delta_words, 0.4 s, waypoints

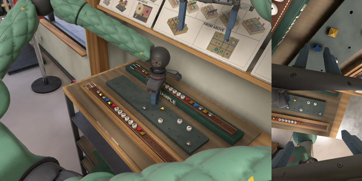R 179 223 572, 0 100 0, 88 0 -47, 110. L 94 633 791, 0 100 0, -41 0 -91, 33. Camera 683, 1 59 80, 100 -1 0

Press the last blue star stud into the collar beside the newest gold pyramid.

R right 0 tipaway 0 L down 6 near 1
